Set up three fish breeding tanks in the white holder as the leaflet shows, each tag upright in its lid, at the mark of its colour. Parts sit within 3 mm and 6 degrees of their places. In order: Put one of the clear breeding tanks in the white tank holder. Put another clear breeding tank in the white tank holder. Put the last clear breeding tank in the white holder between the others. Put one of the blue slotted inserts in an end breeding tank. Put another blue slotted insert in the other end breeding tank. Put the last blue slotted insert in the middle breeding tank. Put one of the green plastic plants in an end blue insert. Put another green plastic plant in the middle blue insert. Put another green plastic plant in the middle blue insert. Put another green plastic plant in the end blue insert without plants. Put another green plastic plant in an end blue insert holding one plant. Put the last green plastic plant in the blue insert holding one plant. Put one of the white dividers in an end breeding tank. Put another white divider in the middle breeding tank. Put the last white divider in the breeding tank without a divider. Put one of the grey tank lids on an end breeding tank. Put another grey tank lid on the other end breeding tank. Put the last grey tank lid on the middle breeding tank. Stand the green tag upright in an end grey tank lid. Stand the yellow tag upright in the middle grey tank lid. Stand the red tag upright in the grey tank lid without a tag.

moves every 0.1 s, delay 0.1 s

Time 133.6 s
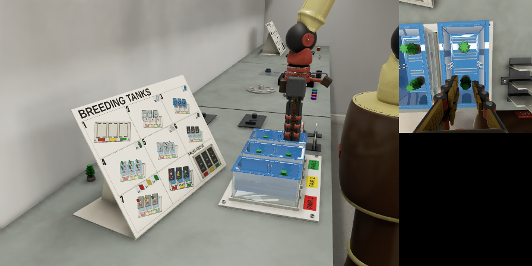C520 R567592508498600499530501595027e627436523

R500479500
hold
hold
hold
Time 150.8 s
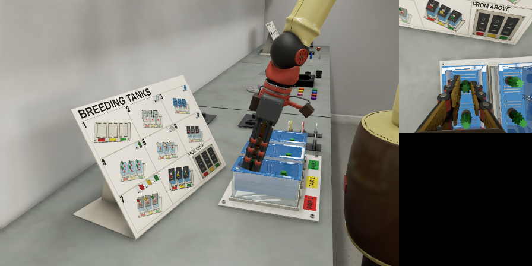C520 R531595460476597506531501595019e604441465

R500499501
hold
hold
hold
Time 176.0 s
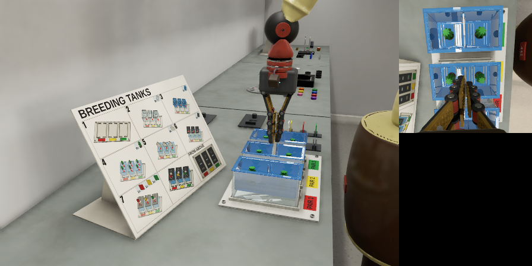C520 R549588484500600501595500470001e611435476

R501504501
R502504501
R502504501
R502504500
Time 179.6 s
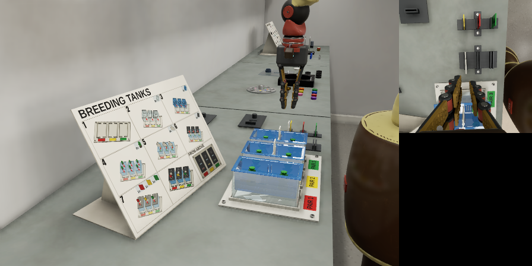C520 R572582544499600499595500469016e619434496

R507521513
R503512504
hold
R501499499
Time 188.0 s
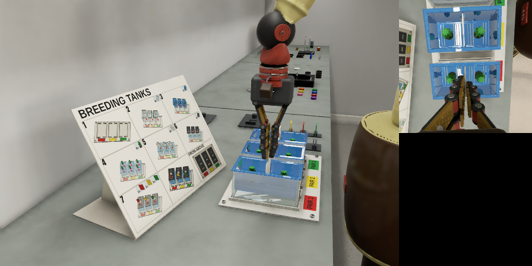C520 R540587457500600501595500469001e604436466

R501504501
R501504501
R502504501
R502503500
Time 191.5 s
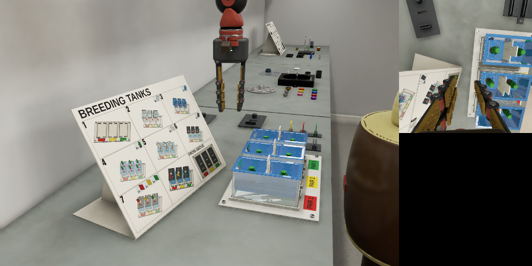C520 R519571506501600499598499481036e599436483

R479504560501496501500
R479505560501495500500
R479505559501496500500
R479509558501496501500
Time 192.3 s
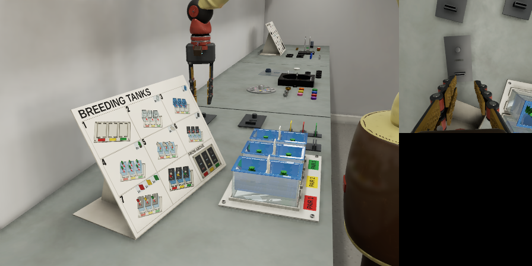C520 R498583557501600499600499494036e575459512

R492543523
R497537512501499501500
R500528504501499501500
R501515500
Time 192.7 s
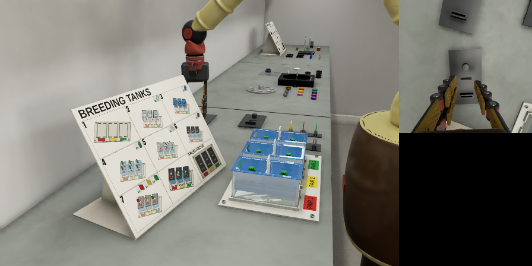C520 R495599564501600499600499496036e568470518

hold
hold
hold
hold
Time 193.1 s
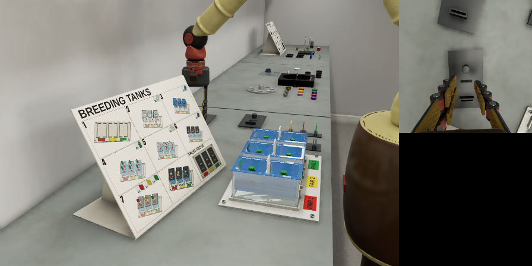C520 R495600564500600500600500496036e568470518

hold
R500499498
hold
R500498498
hold
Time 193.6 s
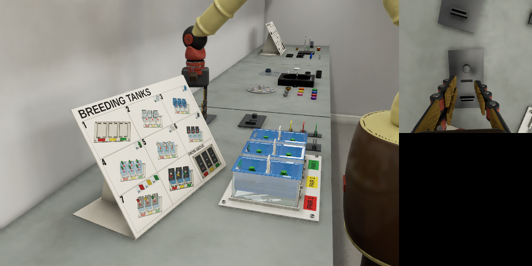C520 R495600564500600500600500496036e568470518

hold
hold
R502504507
R504510514
R505517516500501500500
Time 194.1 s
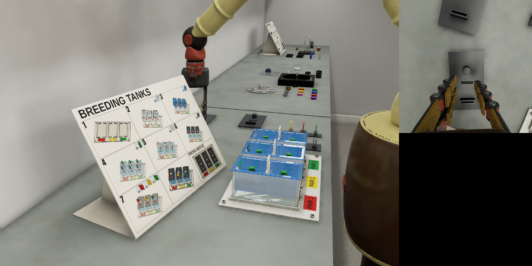C520 R495603567500600500600500496036e567473520

R503520513
R503520506
R501515501
R501508498
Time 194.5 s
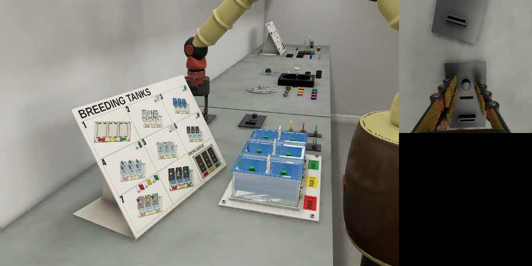C520 R496612571500600499600500495036e565479524

hold
hold
hold
hold
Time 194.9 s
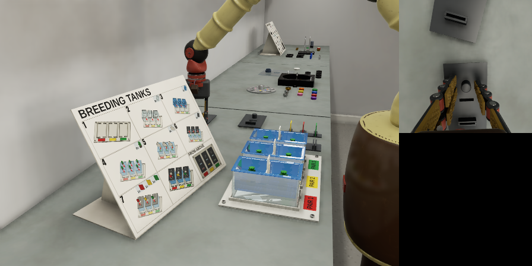C520 R496612570500600500600500495036e565479524

hold
R501498499500500500473
hold
hold
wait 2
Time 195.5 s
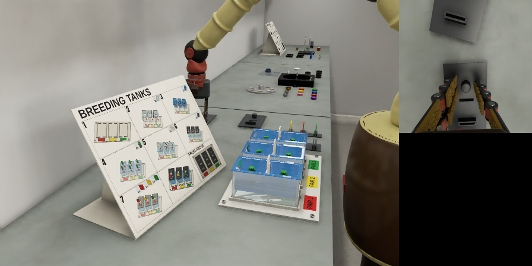C520 R496612570500600500600500495026e565479524

hold
hold
hold
hold
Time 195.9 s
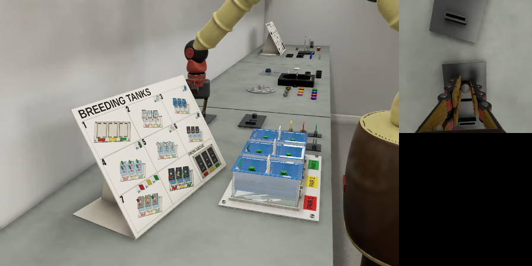C520 R496612570500600500600500495017e565479524

hold
hold
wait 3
R501497499
hold
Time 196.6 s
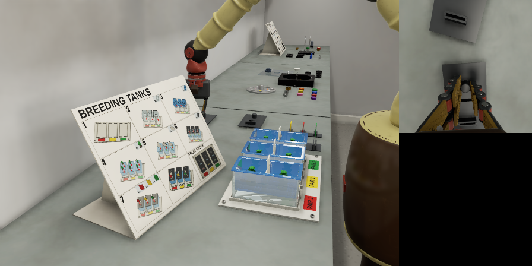C520 R496612570500600500600500495017e565479524

hold
hold
R505485494
R511470488
R519459477501498500500
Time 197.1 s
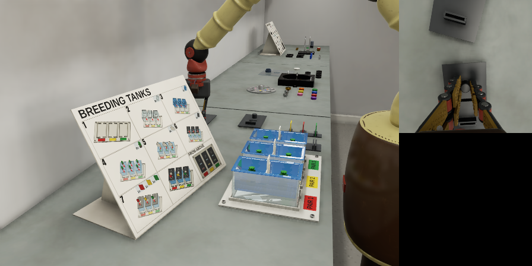C520 R497609569500600500600500495017e568473521

R528459467500495500500
R532459461500488500500
R533461458499482500500
R531466454499478499500
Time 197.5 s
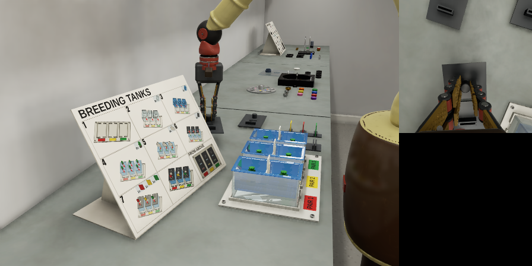C520 R508594558498600501600502504017e578458513

R529471449499476499500
R526477445499473500500
R524482442499472500500
R521487439499471500500
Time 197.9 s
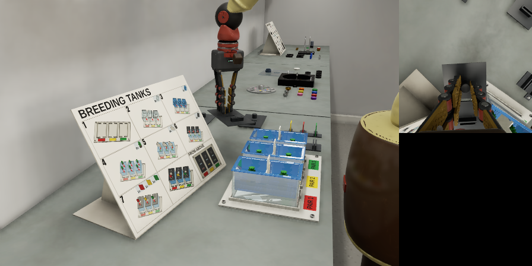C520 R522581534497600501590502544017e595441495

R517491437499470501500
R515494436498471501500
R513496436498472500500
R510496437498474500500
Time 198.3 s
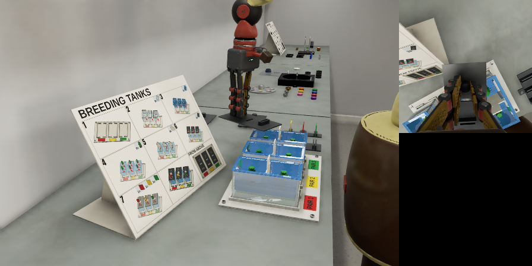C520 R530578507496600500564503577017e605435482

R508497436498477500500
R504497435498481500500
R501498436498486500500
R498502442497492500500
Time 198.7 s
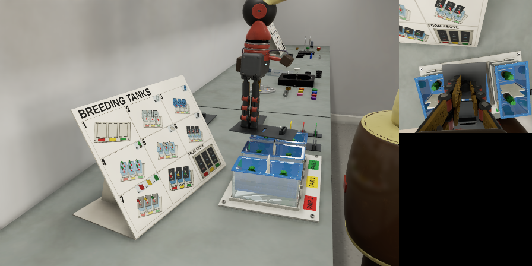C520 R533577479496600499537503593017e609433473

R496506450
R496511467
R498514482
R500509493499500501500
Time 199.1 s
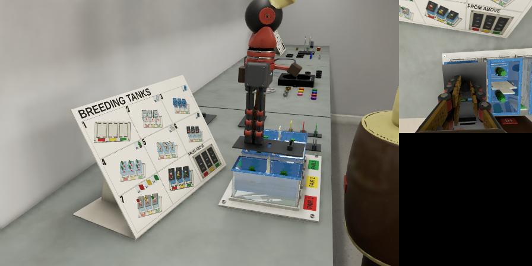C520 R532581461497600497533504594017e604435468

R501502498
hold
hold
hold
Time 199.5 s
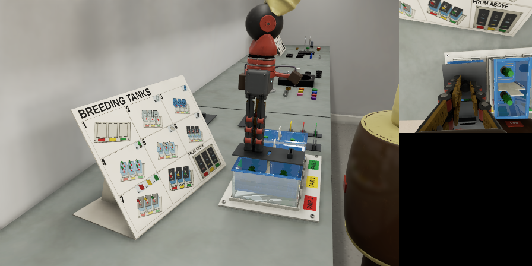C520 R532583459496600496532505594017e604436468

hold
R501499502
hold
R501499502
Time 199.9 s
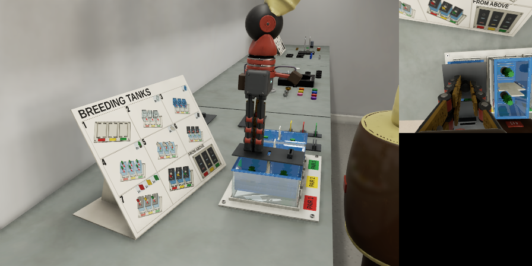C520 R531583460496600496532505594017e604436468

hold
hold
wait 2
R501499501
R501501501
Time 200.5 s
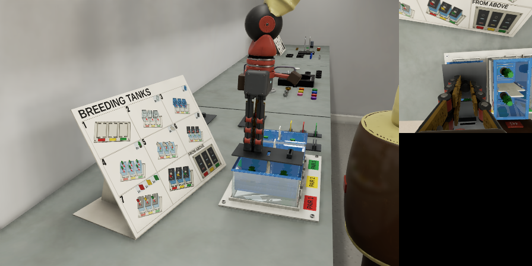C520 R531583460496600496532505594017e604436468

R501503501
R501504500
R501504500
R502503500
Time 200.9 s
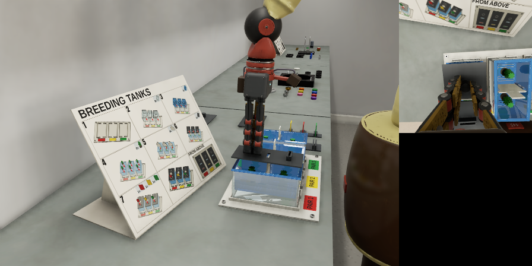C520 R531585460496600496533505594017e602437468

R502503500
R501504500
R500504501
R500504501
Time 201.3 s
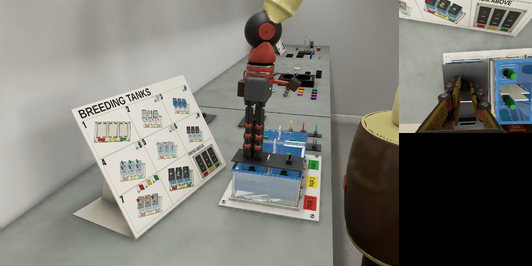C520 R531587460496600496532505594017e600438468

R501504501
R502503500
R503500500
R503499500500500499500
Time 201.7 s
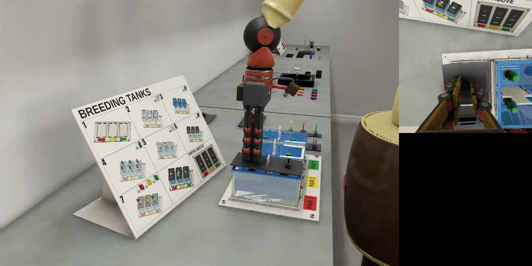C520 R531590460496600496533505594017e599439468

R502500500499500498500
R501501501499500497500
R500500502
R500499502501500499500
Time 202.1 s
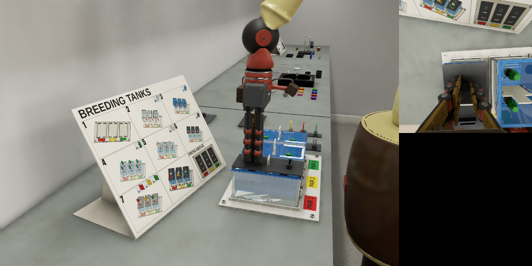C520 R531590460499600496533505594017e597440468

R501499501504500499500
R501500500505500499500
R501501499
hold
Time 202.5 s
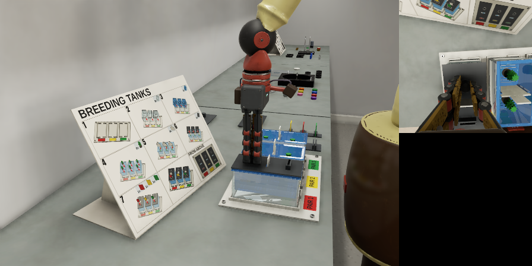C520 R531591460500600501533499594017e596440466

R502499501
hold
hold
hold
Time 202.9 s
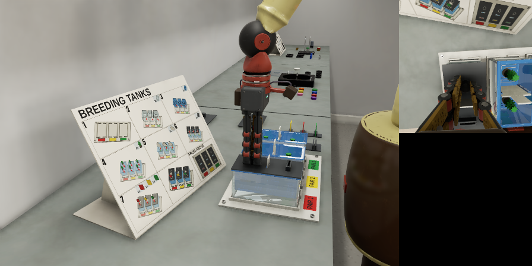C520 R531591460500600500533499594017e596440466

hold
hold
hold
hold
R502498501500500500514
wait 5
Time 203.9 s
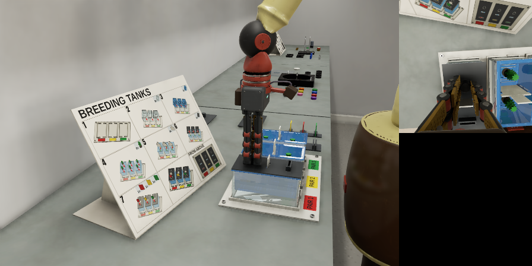C520 R531591460501600500533499594023e596440466

hold
hold
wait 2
R501484501
R502469504500502500500
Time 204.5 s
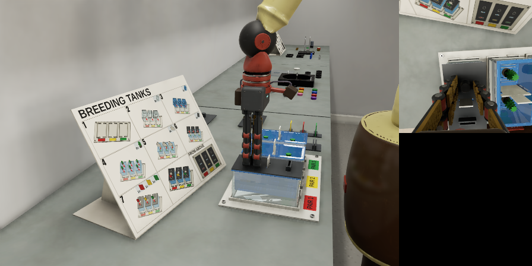C520 R531591460501600501533499594031e597439466

R504462514500505500500
R506465527500508500500
R507474543500511500500
R510484555500513500500
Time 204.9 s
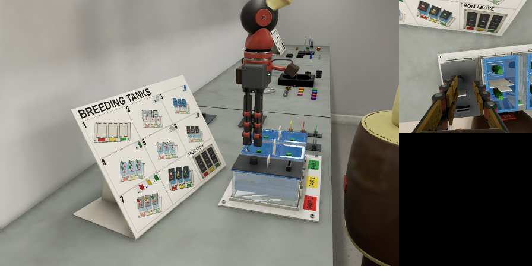C520 R532576468500600500541500591031e608433471

R511493561500514499500
R511499562501516499500
R512504563502518499500
R512506563502519500500
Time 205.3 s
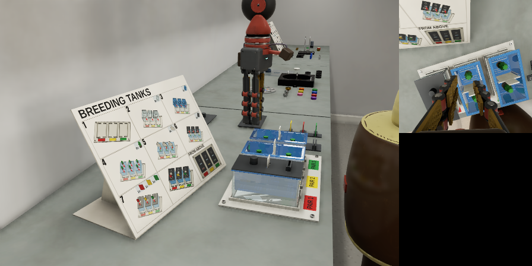C520 R536574494501600499560500580031e609433479

R512507563501519500500
R512507563501520500500
R512507563502520500500
R512507563502521500500
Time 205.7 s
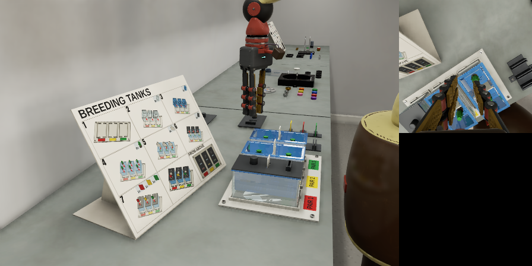C520 R540577521500600499580501559031e606436490

R512508563502521500500
R512508563502521499500
R511507562502521499500
R511507562501520500500
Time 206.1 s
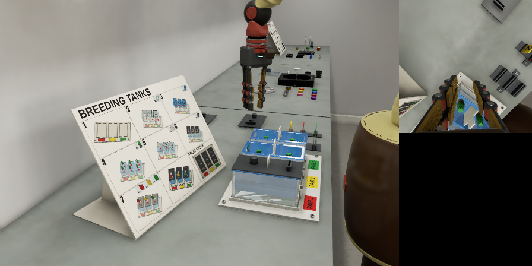C520 R543581544500600499593500536031e604439500

R512507562501520500500
R512507563502520500500
R511508562502518500500
R511509561502517500500
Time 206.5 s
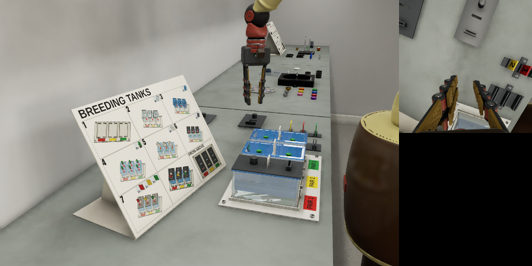C520 R547584575500600499600500503031e601447519

R511511561502516500500
R511514559501515499500
R510519553501513499500
R508523545502511500500
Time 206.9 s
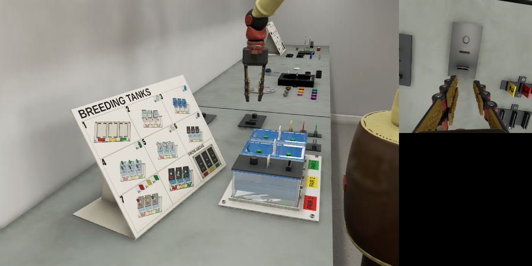C520 R551590601501600499598499480031e599459535

R506525529502508500500
R504522515502505500500
R502512505
R501503500
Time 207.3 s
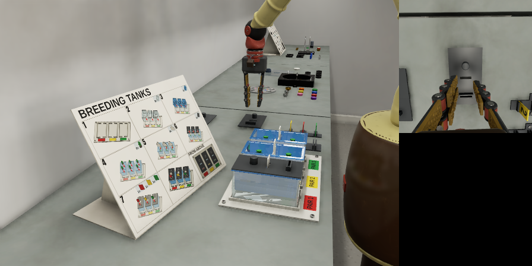C520 R553600613501600499596499470031e597467542

hold
hold
hold
hold
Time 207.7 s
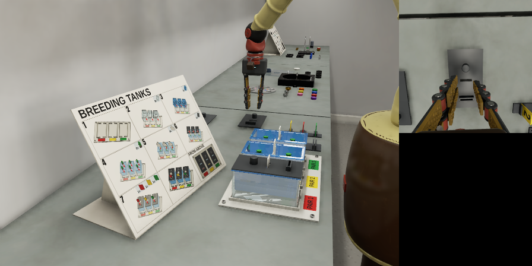C520 R553601613501600500596499470031e597467542

hold
R500498498
hold
R500498498
hold
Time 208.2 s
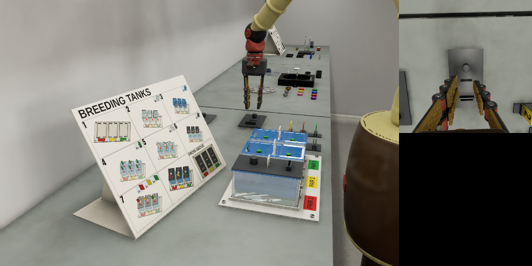C520 R553601612501600500596499470031e597467542

hold
R504503506500500501505
R507509513
R509516515500501500500
R507520513500501500500
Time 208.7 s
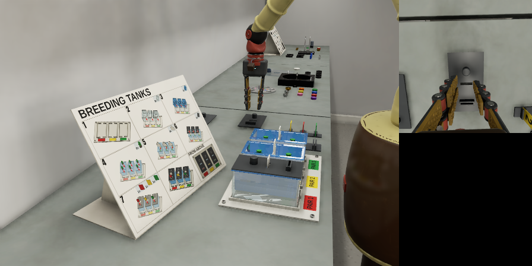C520 R554604616500600500595500470032e597471546

R504520506
R501516501
R500507498
hold
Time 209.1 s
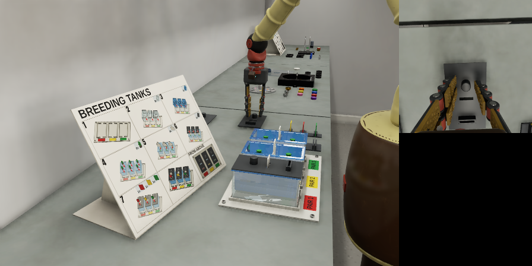C520 R555612619500600500595500470036e596476549

R501498498
hold
hold
hold
